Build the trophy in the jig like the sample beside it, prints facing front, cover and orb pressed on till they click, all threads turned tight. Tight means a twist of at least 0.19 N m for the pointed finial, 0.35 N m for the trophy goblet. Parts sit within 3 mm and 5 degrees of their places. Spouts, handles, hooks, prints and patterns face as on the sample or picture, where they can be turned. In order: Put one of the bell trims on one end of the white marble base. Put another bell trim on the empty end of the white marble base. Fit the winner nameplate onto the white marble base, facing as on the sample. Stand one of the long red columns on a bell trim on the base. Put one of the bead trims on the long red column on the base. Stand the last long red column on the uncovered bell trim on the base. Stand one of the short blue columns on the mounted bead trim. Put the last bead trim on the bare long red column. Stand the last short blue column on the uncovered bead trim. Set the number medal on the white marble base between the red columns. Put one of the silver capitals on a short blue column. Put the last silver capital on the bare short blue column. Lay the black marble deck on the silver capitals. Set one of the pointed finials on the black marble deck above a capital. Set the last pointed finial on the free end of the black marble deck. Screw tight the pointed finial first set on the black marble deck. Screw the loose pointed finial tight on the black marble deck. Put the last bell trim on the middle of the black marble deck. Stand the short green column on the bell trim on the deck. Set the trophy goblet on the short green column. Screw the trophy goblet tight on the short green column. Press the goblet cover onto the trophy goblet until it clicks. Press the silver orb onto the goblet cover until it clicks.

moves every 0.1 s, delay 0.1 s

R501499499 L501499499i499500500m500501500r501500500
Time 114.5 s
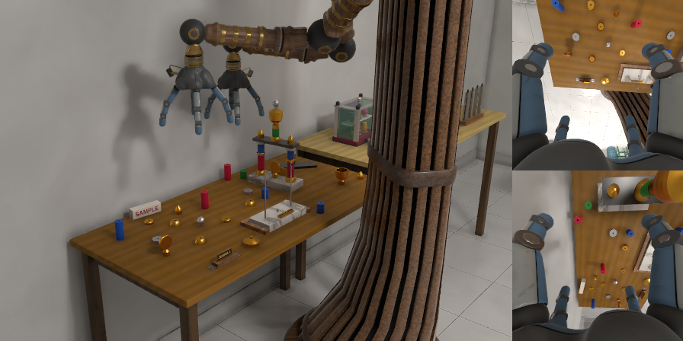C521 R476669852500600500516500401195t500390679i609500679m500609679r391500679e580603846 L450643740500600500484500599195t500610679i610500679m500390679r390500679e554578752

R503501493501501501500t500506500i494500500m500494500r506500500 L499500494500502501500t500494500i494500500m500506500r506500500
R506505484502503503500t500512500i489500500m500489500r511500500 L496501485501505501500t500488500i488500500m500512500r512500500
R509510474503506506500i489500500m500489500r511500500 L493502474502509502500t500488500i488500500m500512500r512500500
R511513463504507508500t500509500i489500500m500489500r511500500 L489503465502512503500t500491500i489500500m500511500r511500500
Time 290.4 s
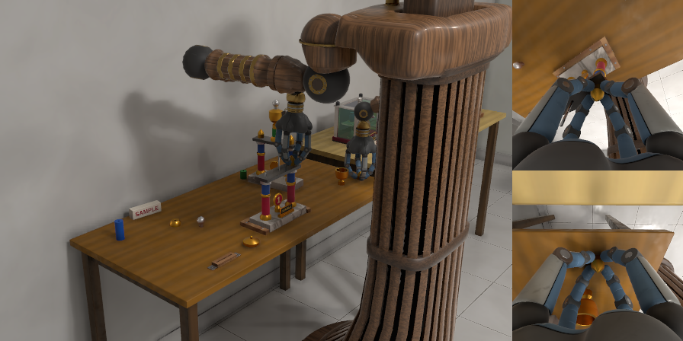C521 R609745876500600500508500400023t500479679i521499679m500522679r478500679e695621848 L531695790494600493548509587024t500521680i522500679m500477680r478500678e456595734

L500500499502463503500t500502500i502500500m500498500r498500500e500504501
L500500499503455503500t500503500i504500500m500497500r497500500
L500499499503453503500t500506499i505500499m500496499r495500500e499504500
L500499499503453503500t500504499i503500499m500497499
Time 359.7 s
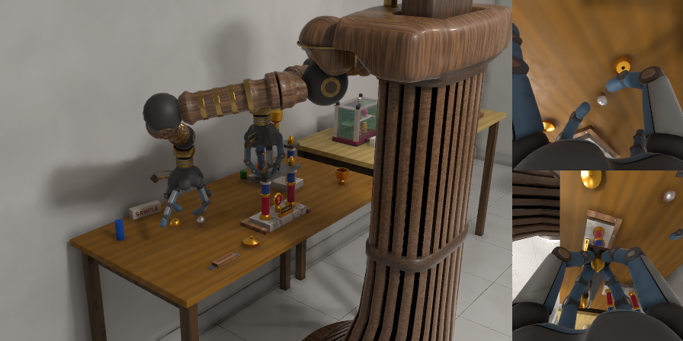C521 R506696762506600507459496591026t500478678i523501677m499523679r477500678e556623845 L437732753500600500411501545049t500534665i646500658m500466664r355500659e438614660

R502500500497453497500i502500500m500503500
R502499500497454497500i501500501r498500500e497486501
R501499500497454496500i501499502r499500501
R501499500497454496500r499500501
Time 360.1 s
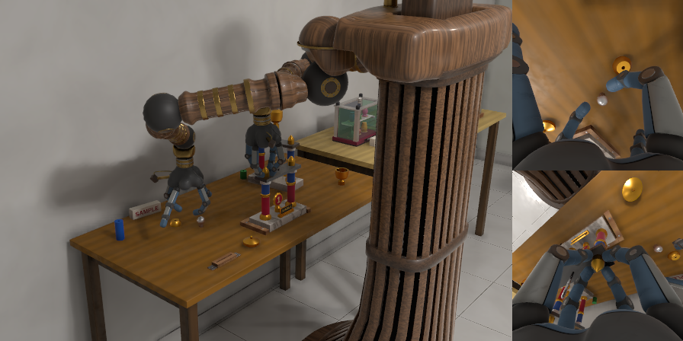C521 R507696762506600507409502541033t500474678i525501677m499526679r474500678e555616846 L437732753500600500411500545049t500534665i646500658m500466664r355500659e438614660

R502499500497454497500i501500501m501501500e499491501
R501499501497454497500i501500500
R501499500497454497500e497489499
R502500500497454497500
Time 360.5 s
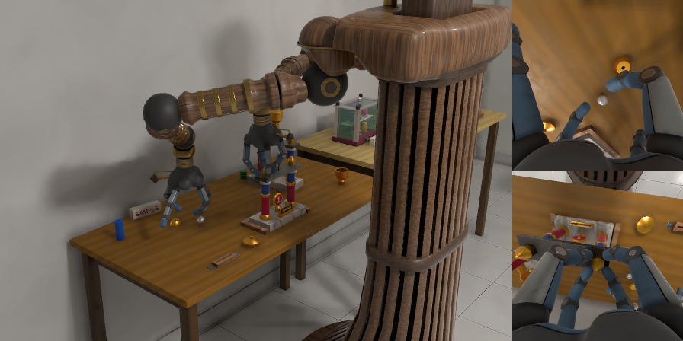C521 R506695762506600507404508472034t500474678i526500679m500527679r473500679e554612846 L437732753500600500411500545049t500534665i646500658m500466664r355500659e438614660

R501499500497453497500e499490501
R501499500497453496500
R501499500497454496500e498491500
R502499500497454497500
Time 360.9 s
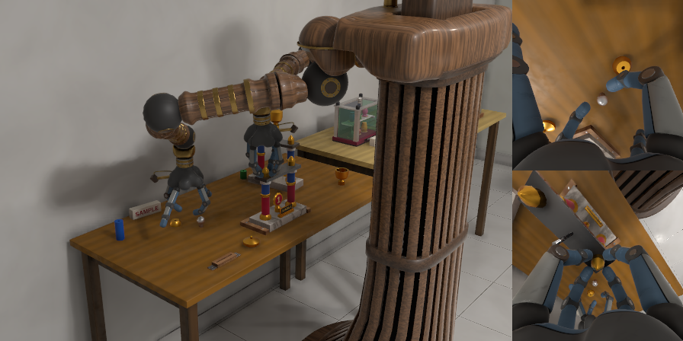C521 R506695762506600507447510416034t500474678i527500679m500527679r473500679e553607846 L437732753500600500411500545049t500534665i646500658m500466664r355500659e438614660

R502499500497454497500t500501500i499500500m500499500r502500500e498491499
R502500500497456497500t500504500i496500500m500495500r505500500
R501499500497460497500r505500500
R501499500498474498500t500504500i495500500m500495500r505500500
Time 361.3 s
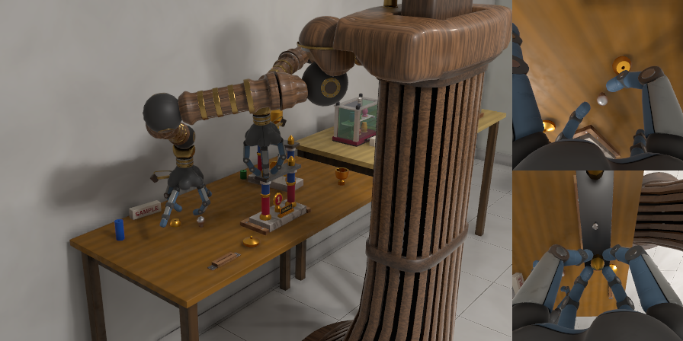C521 R506696762506600507514506401032t500475678i526500679m500526679r475500679e552604845 L437732753500600500411500545049t500534665i646500658m500466664r355500659e438614660

R501499500500490500500t500504500i495500500m500495500r506500500
Rt500499500i495500500m500495500r506500499
Rt500501499i497500498m500496498r504500497
R502500500500501500500t500508496i489500493m500488493r513500492
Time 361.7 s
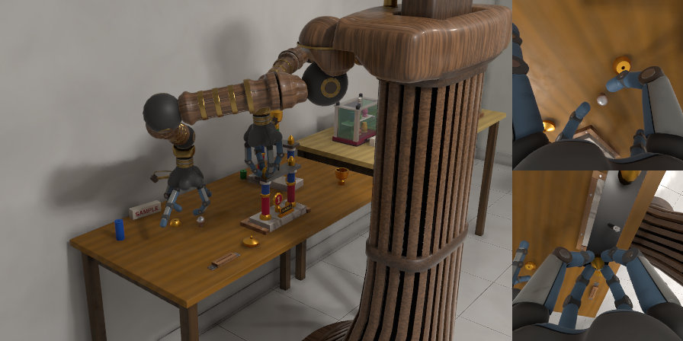C521 R506695762506600507537505407025t500478679i522500680m500522680r479500680e552603845 L437732753500600500411500545049t500534665i646500658m500466664r355500659e438614660

R502500500500510501500t500514493i481500488m500480488r521501487e501499501
R501499500501520502500t500515492i478500487m500478487r524501486
R502500500501523502500i478501488m499478487
R502501500501521501500m497478487r522498487
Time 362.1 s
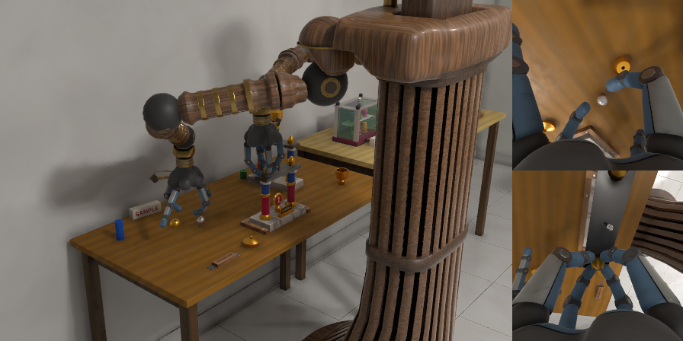C521 R506696762506600507523506403022t500479678i521498678m502520678r480501678e552603845 L437732753500600500411501545049t500534665i646500658m500466664r355500659e438614660

R502502500501517501500i478504487m495478487r522497487
R502501500501512501500i479504488r522496487
R502501500501510501500
R502501500500509501500
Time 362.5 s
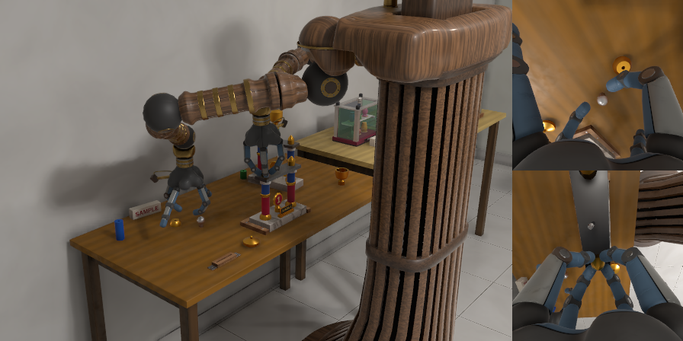C521 R506696762506600507499507400021t500479678i521498678m503520678r480502678e552605845 L437732753500600500411500545049t500534665i646500658m500466664r355500659e438614660

R502501500500509501500t500514492i479505488m494479487r522496487
R502499500500499500500
hold
Ri479506488r522495487
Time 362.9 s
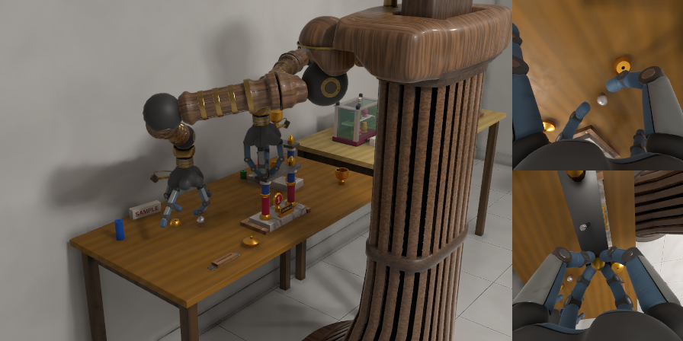C521 R506696762507599507490508401021t500479678i521498678m502520678r480501678e552606845 L437732753500600500411501545049t500534665i646500658m500466664r355500659e438614660

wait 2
R501501500
R502502500500502501500t500521487i470506481m494470480r531495479
R502502500501509501500t500522486i468506479m494468479r533495478
R501502500501516501500m494468478r533495477
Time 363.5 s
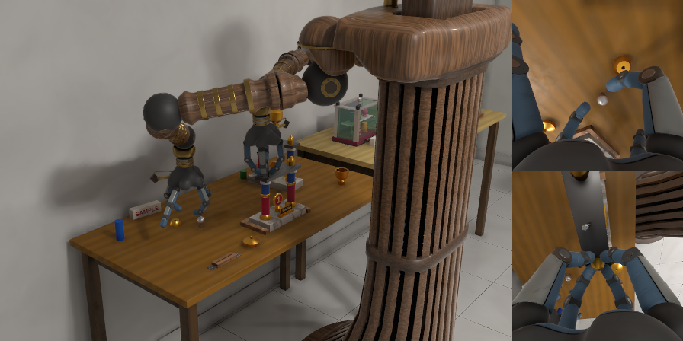C521 R506696762507599508489508401021t500480677i520499677m502520678r480501678e552606845 L437732753500600500411500545049t500534665i646500658m500466664r355500659e438614660

R501502500501522502500e501505500
R501502500501525503500
R501502500501524503500
R501502500501521502500
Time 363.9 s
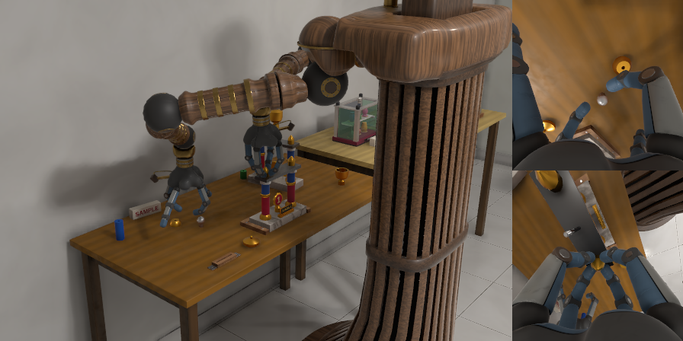C521 R506696762507599508459510410020t500480677i520499677m502520677r481501678e552607845 L437732753500600500411500545049t500534665i646500658m500466664r355500659e438614660

R501502500501513501500t501522486i469508479m493469479r533494477
hold
hold
R501501500500498501500 L499497502500498500500
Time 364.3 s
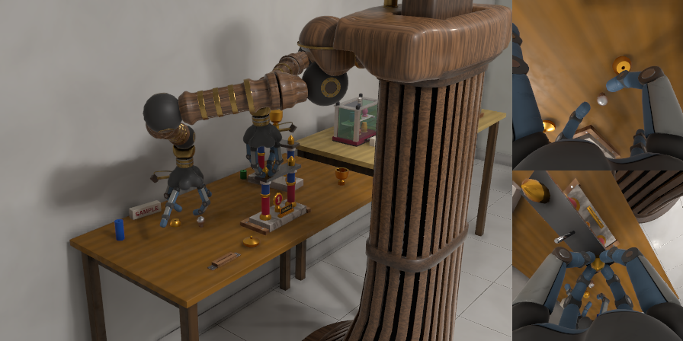C521 R506696762508599508446510417020t500480677i520499677m502520677r481501678e553609845 L437732753500600500411500545049t500534665i646500658m500466664r355500659e438614660

R501501500500496501500t500517490i476506486m496476485r526496484 L497496504500495500500
R501500500t500506497i491502496m498491496r509498495 L493499507500490500500
R501499500500500501500t500499500i500499500m501500500r500501500 L490502509500486500500
R501499500t500499500i501500500m500501500r499500500 L489504510500485500500
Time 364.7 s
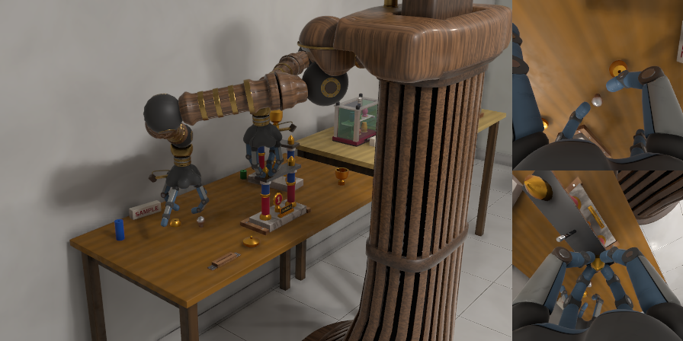C521 R506696762507599508449510414021t500479678i521499677m502520678r480501679e553609845 L435732756501600500406501535049t500534665i646500658m500466664r355500659e438615661

Rt500498499i501500499m500501499r499500499 L490504510500485501500
Rt500498499i502500499m500502499r498500499 L490504509500484501500
R501498500 L491506509500484501500e501507513
R501492500e500494501 L491507509500485501500
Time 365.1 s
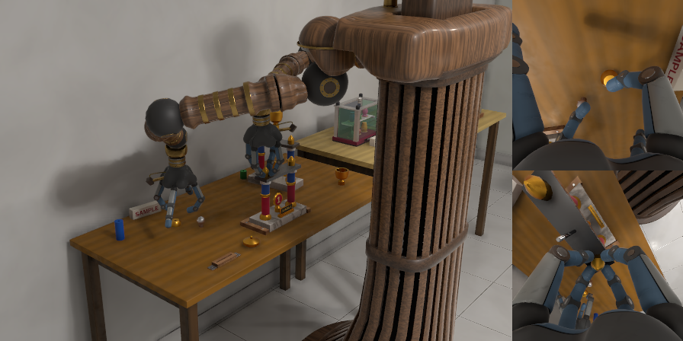C521 R506696762507599508449510415027t500476677i523498677m503523677r477501678e553609846 L429734760501600500401501511049t500534665i646500658m500466664r355500659e439619665

R502486500t500498500i503501500m499504500r497500500e499490500 L491507508500485501500
R502479500500499500500t500496501i504501501m499505501r494499500e499487500 L492508507500486500500
R501475501t500495501i505501501m498506501 L494509506501489500500
R498478510500497499500t500496502i504501502r495499501 L497507503501493501500
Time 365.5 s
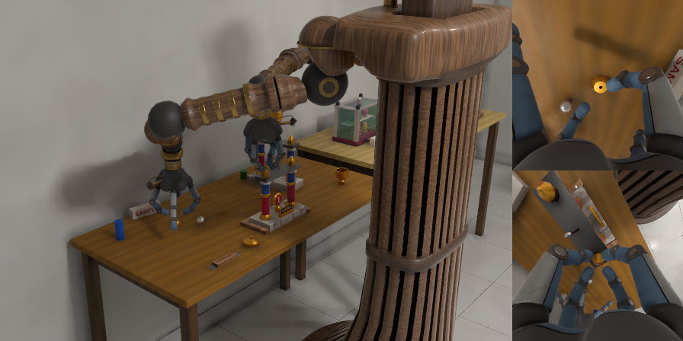C521 R506689762507599508450510414033t500474677i527499677m502527678r474501678e553605846 L425738763501600500401501489049t500534665i646500657m500466664r355500659e439622670

R496485521500496498500 L500504501500496501500
R492493535499494498500m499501501
R489500545499492497500e521498516
R488506550499491497500e519498514
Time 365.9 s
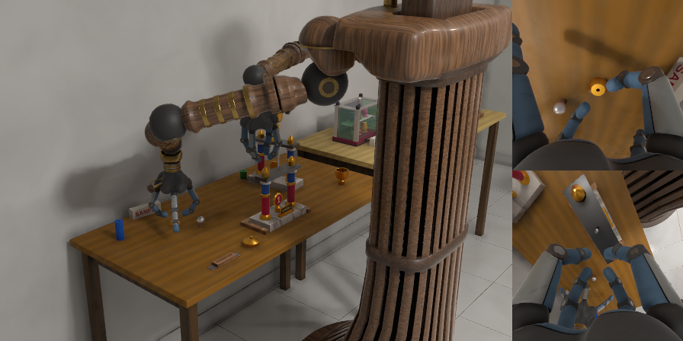C521 R503684773509599507457510410040t500470679i530500679m500530679r470500679e557601850 L424740764500600500401500484049t500534665i646500658m500466664r355500659e440624671

R487509550500490497500e517501512 L501500500
R487511550500490497500e515503510 L501500499500499500500
R487510550500489497500e511500507
R488514550500489497500e510504506
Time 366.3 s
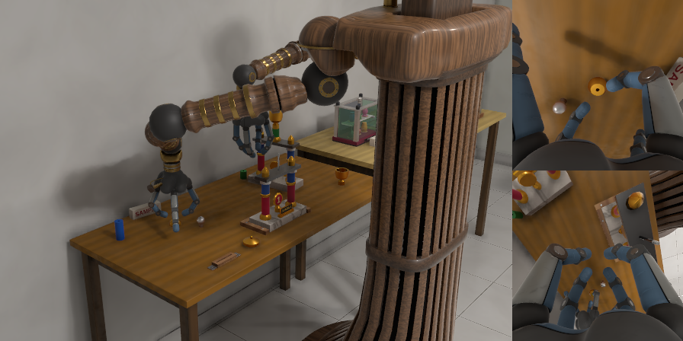C521 R496688796513599508472511405040t500470679i530500679m500530679r470500679e565600856 L424740764500600500401500483049t500534665i646500657m500466664r355500659e440624670

R488514549500489497500e507505504
R488515549500489497500e504506502
R488516548500489497500e501508500
R488517548500489497500e498508498
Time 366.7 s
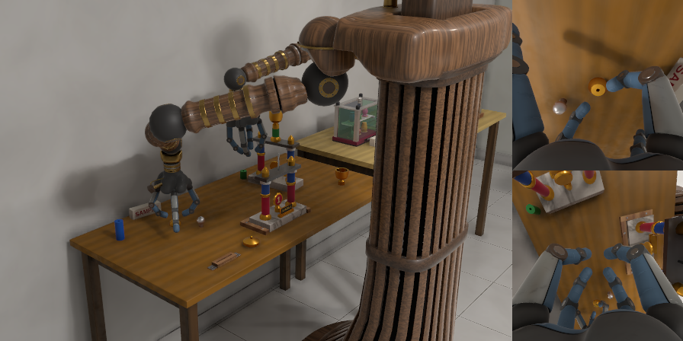C521 R490695818517598509489511401040t500470679i530500679m500530679r470500679e569602858 L424740764500600500401500483049t500534665i646500657m500466664r355500659e440625670

R488519548500488497500e494508496
R488520547501489498500
R487520546501489498500
R488522545500489498500
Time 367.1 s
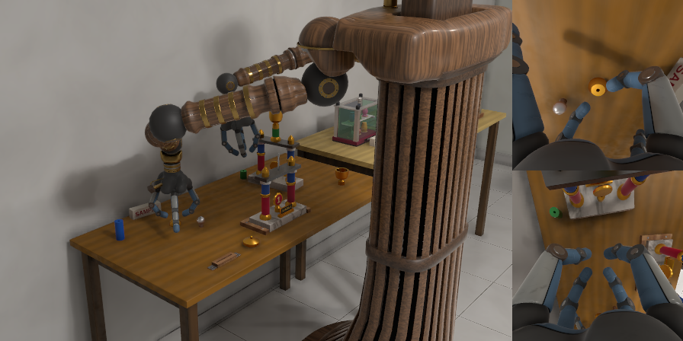C521 R484703839521597511507510401040t500470679i530500679m500530679r470500679e568606857 L424740764500600500401500483049t500534665i646500657m500466664r355500659e440625670

R489525543500490498500e484515488
R490528540501491498500e481516485
R491529534501491498500
R493528524501493499500
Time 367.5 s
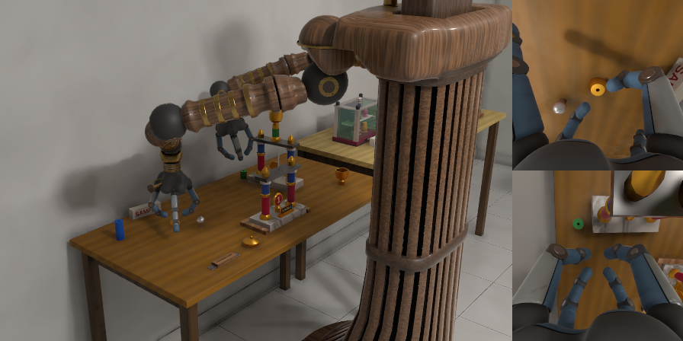C521 R479715857524596513522508403040t500470679i530500679m500530679r470500679e562612853 L424740764500600500401500483049t500534665i646500657m500466664r355500659e440624670

R496524515501495500500
R498518507
R500512501501498501500
hold
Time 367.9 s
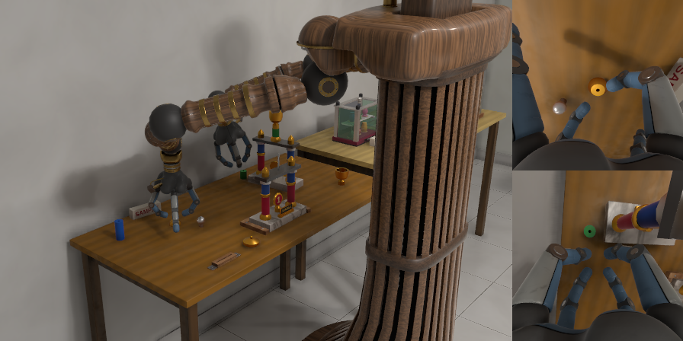C521 R477724864525596515528507404040t500470679i530500679m500530679r470500679e558619848 L424740764500600500401500483049t500534665i646500657m500466664r355500659e440624670

hold
R501499500
R501500500
hold
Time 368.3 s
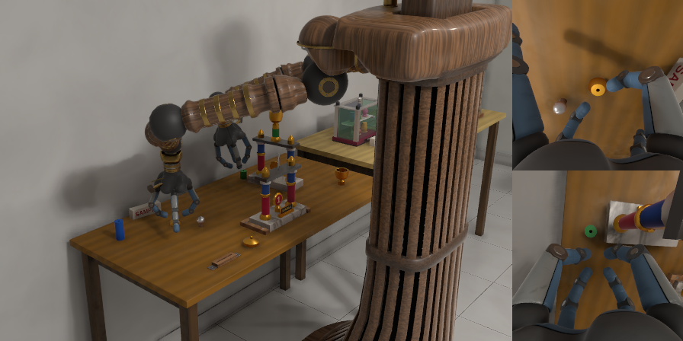C521 R477725864524596515529508405040t500470679i530500679m500530679r470500679e558620848 L424740764500600500401500483049t500534665i646500657m500466664r355500659e440624670

Re490493495
Re489485495
Re488485494
Re488487493
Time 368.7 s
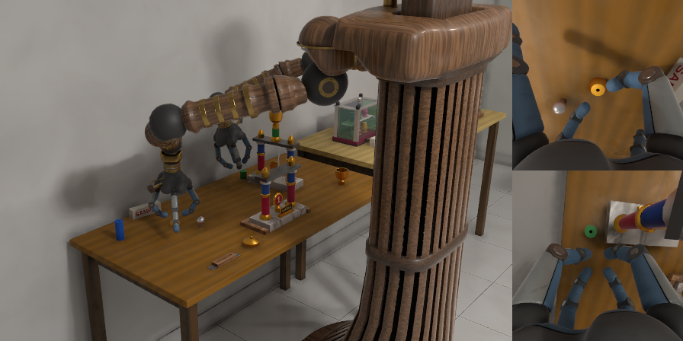C521 R477725864524596516529508405040t500470679i530500679m500530679r470500679e556616847 L424740764500600500401500483049t500534665i646500657m500466664r355500659e440625670

Re488487492
Re487488491
hold
hold
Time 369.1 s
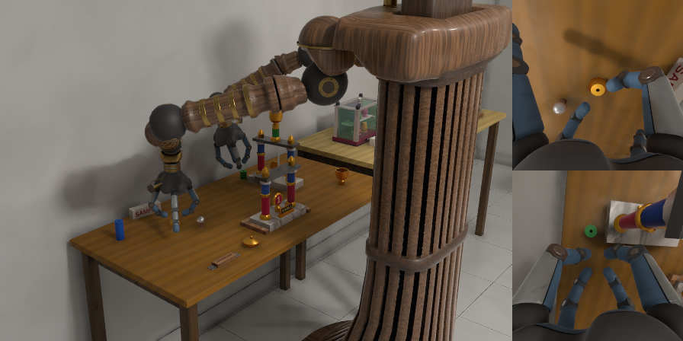C521 R477725864524596516529508405040t500470679i530500679m500530679r470500679e552608845 L424740764500600500401500483049t500534665i646500657m500466664r355500659e440624670

hold
L502501500
L502503500
L501506500
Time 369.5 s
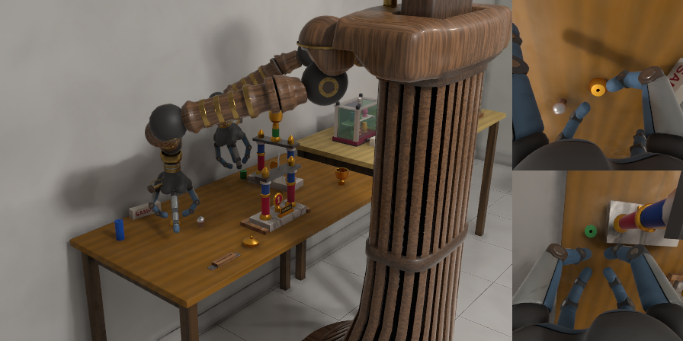C521 R477725864524596515529508405040t500470679i530500679m500530679r470500679e552607845 L424741764500600500401500483049t500534665i646500657m500466664r355500659e440625670

L501509500
L501511500
L501512500
L501511500
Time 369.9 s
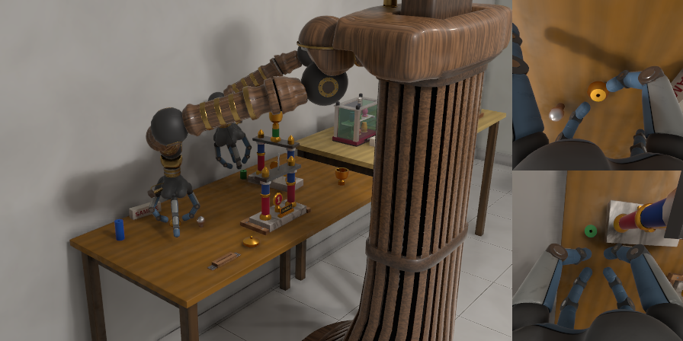C521 R477725864524596515529508405040t500470679i530500679m500530679r470500679e552607845 L424746764500600500401500483049t500534665i646500657m500466664r355500659e441628671

L502510500
L501507500
L501505500
Lt500501501
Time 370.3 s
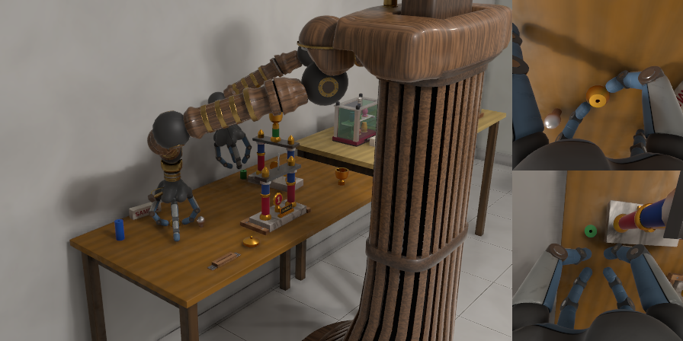C521 R477725864524596515529508405040t500470679i530500679m500530679r470500679e552607845 L424749764500600500401500483048t500534663i646500657m500466663r355500659e441630672

L502504500500501500500
Lt500502502m500499502
hold
Lt500499501m500502501
Lt500496500m500505500
hold
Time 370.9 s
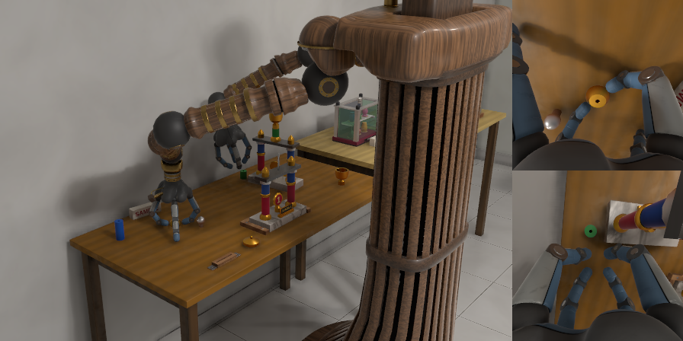C521 R477725864524596515529508405040t500470679i530500679m500530679r470500679e552608845 L424749764500600500401500484047t500533663i646500657m500467663r355500659e441631672

Lm500505500
Lt500502501m500500501
Li498500502m500501499r500500499
Lt500502500i494500505r503500502
Lt500499500i492500506m500502500r504500503
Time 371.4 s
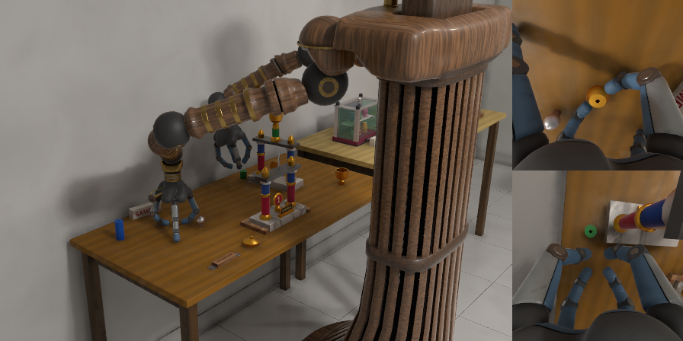C521 R477725864524596515529508405040t500470679i530500679m500530679r470500679e552608845 L424750764500600500401500484040t500531662i646500658m500471662r356500659e442631672

Lt500500501i492500506r502500502
Li493500505r501500501
hold
hold
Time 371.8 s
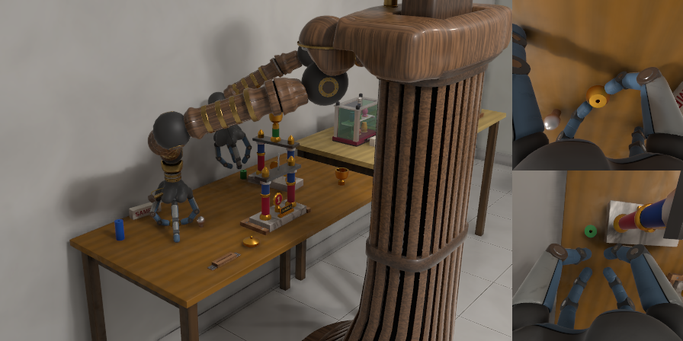C521 R477725864524596515529508405040t500470679i530500679m500530679r470500679e552608845 L424750764500600500401500484039t500531662i640500662m500472662r360500663e442631672

R501500502 L501496499
R502501504 L502487499
R502501507 L506472500t500498499i495500504r501500501e495483498
R503502511 L512459501i496500503e493476496
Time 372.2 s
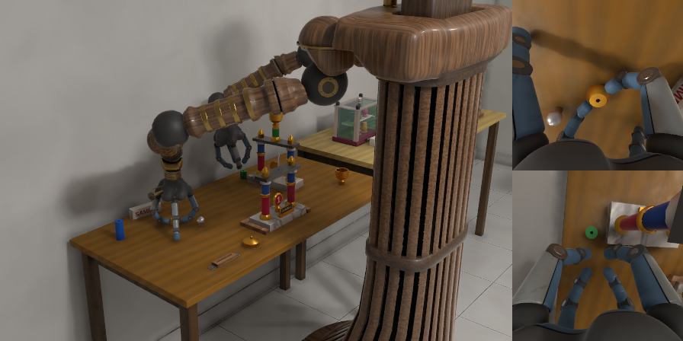C521 R477726865524596515529508405040t500470679i530500679m500530679r470500679e552608845 L425746764500600500401500484040t500531663i635500666m500472662r362500664e441630672

R504503513 L521454502e494476495
R505505514500499500500 L528455503m500502499e495477497
R506505514 L534458504e496479500
R507506513 L538461504e497482502
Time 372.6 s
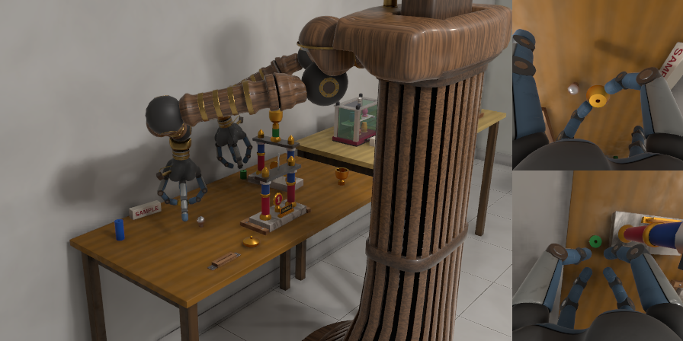C521 R478728871524596515529508405040t500470679i530500679m500530679r470500679e552610845 L434727765499600501401499484039t500531662i632500668m500472662r362500665e438618668

R508504513501500500500 L540463505e497482504
R509504511 L542465505500500499500e498485507
R509504509e503512500 L544467505e498488510
R508503507e504513501 L545469505e499488513
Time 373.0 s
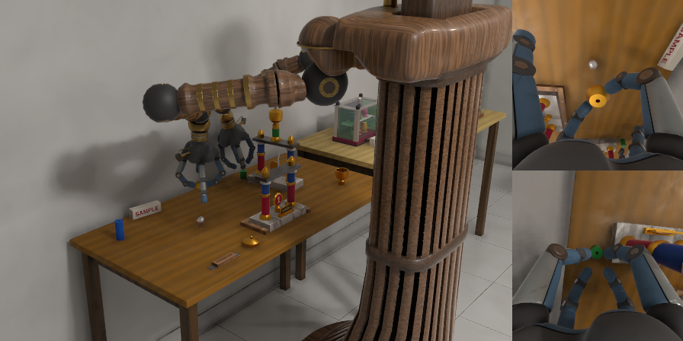C521 R481730876525596516529508405040t500470679i530500679m500530679r470500679e554613846 L451711767499600501401499484039t500531662i632500668m500472662r362500665e437609668

R507503504 L546471505e499489515
R505501503 L546472506e500491519
R503500501 L546472506e500489521
L547473505
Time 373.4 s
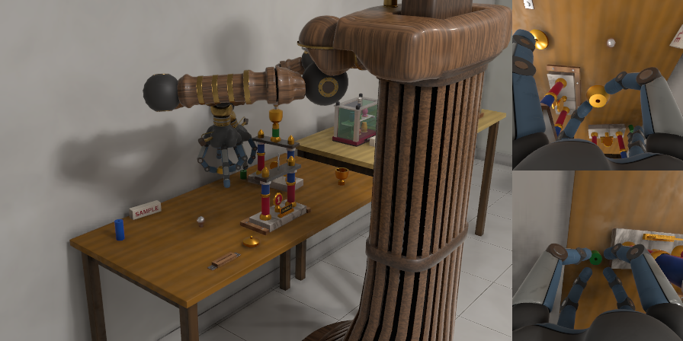C521 R483731878525596516529508405040t500470679i530500679m500530679r470500679e556615848 L471698770499600501401500484039t500531662i632500668m500472662r362500664e436603673

L548475505
L548476505
L549477505
L549478505500500500500e505493533
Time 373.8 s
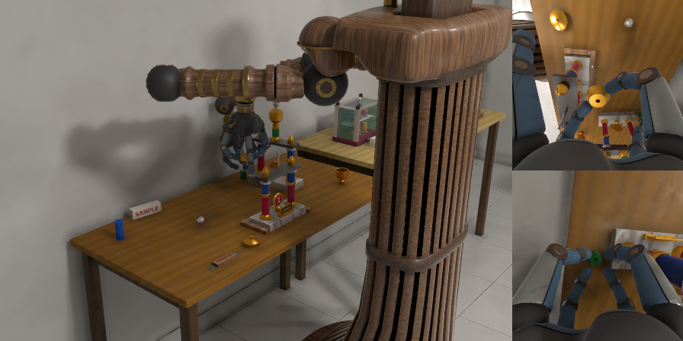C521 R483731878525596516529508405040t500470679i530500679m500530679r470500679e556615848 L492688773499600501401500484039t500531662i632500668m500472662r362500664e437599684

L548481505e507493536
L546484505500500499500e508495533
L539489504
L531495503
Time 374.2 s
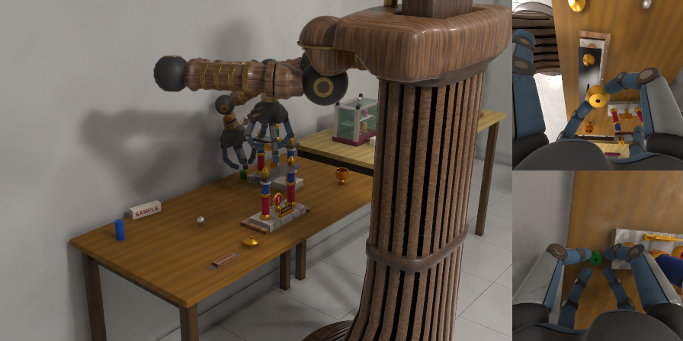C521 R483732878525596516529508405040t500470679i530500679m500530679r470500679e556615848 L512680775499600501401500483039t500531662i632500668m500472662r362500664e440596699

L519501502
L509504500
L504503499
hold
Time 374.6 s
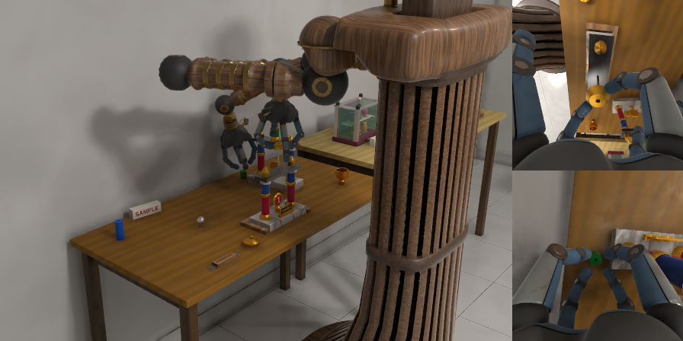C521 R483732878525596516529508405040t500470679i530500679m500530679r470500679e556615848 L519680776500600501401500483039t500531662i632500668m500472662r362500664e442597707

hold
L500500499
hold
hold
hold
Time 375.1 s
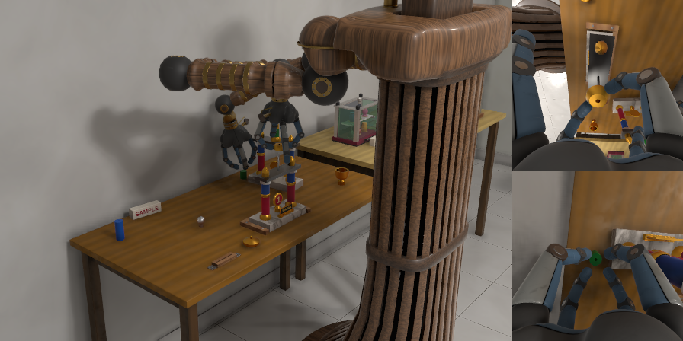C521 R483732878525596516529508405040t500470679i530500679m500530679r470500679e556615848 L519681776500600501401500483039t500531662i632500668m500472662r362500664e442597707

R501498498 L500500499
hold
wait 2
R501502499 L501502499500500501500
R501506499 L501505500
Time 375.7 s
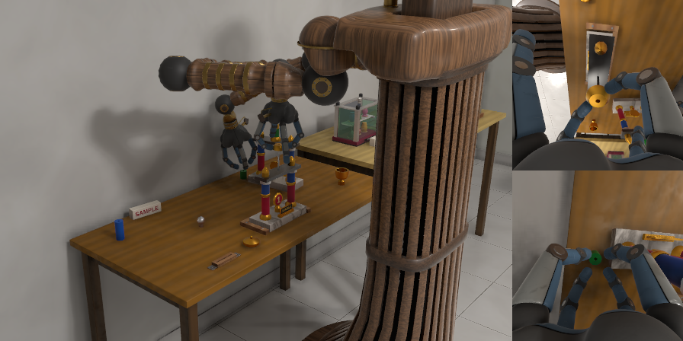C521 R483731878525596516529508405040t500470679i530500679m500530679r470500679e557614848 L519681776500600501401500483039t500531662i632500668m500472662r362500664e442597707

R500510499 L501508500500500501500
R500513499 L501509500499500501500
R501514498 L501508500
R501513499 L500505500
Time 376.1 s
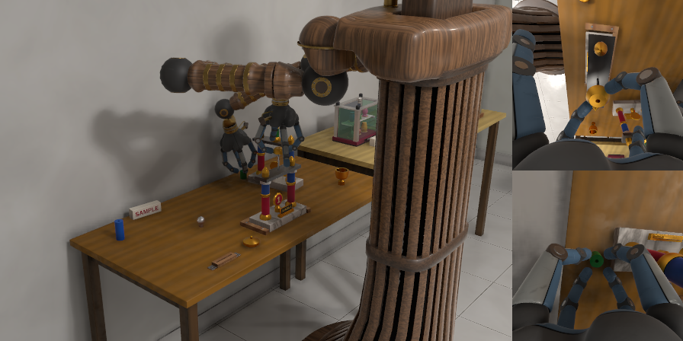C521 R482737878525596516529508405040t500470679i530500679m500530679r470500679e555618846 L519685776498600500401499483039t500531662i632500668m500472662r362500664e443599709

R501510499 L500504499
R502507499 L501503499
L501502499
R501500499
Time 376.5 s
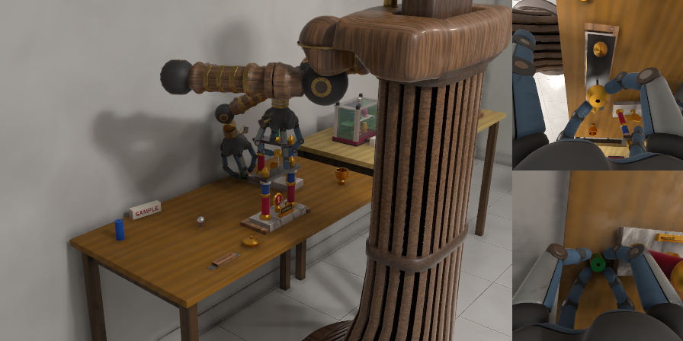C521 R483741878525596516529508405040t500470679i530500679m500530679r470500679e555623844 L519687777498600500401498483039t500531662i632500668m500472662r362500664e443600709

hold
hold
Rt500503500i497500500m500497500r503500500 L501502499
Rt500506500i495500500m500495500r505500500 L501506499
Ri495500500m500494500r505500500 L501510499e500504500
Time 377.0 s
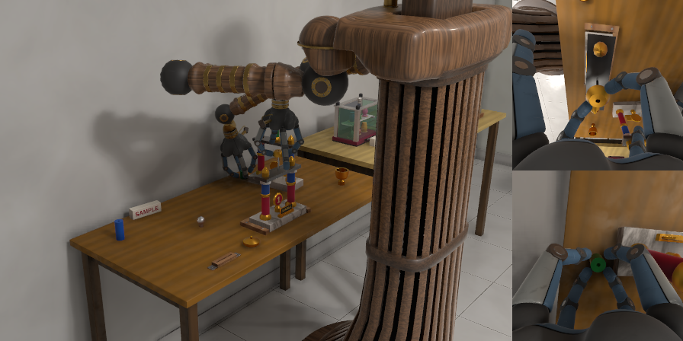C521 R483741878525596516529508405039t500471679i530500679m500530679r470500679e554623844 L519687776498600500401498484039t500531662i632500668m500472662r362500664e443601709

Rt500506500i494500500m500494500r506500500 L501514499
Rt500506500i494500500m500494500r506500500 L501517499
Rt500506500i494500500m500494500r506500500 L501518499
Rt500501499i498500499m500498499r502500499 L500517500t500499500m500503499
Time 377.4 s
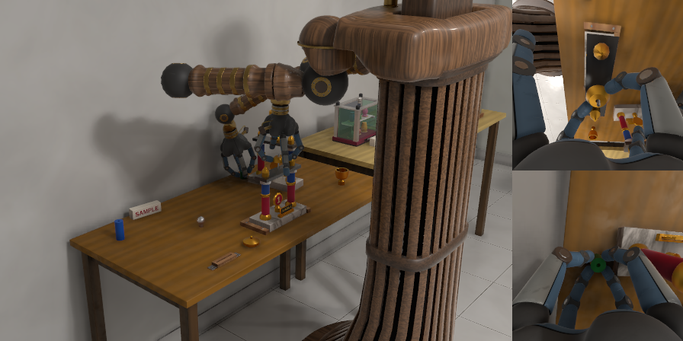C521 R483741878524596516529508405026t500478679i524500679m500523680r476500679e554623844 L519693776499600500401499484039t500531662i632500668m500472662r362500664e443604709

Rt500503497i494500496m500494496r505500496 L501516499
Rr505500496 L501512499
Ri495500497r505500497 L501507499t500498499
Ri496500498m500495498 L501503499
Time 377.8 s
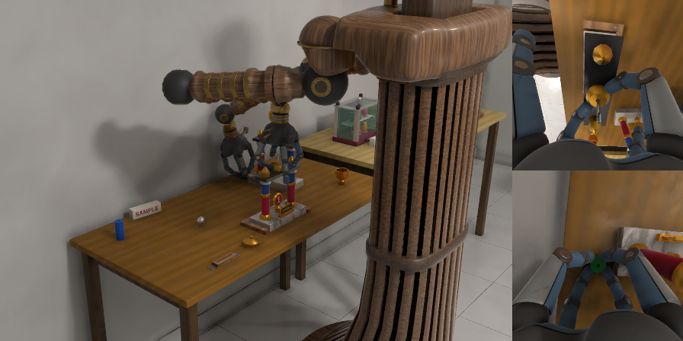C521 R483741878525596516529508405024t500479679i522500679m500522679r477500679e554623844 L519701776499600500401499484039t500531663i632500668m500473662r362500664e444609709

hold
hold
R501497499 Lt500499500m500501500
R501494499 L500501500t500500501m501500500
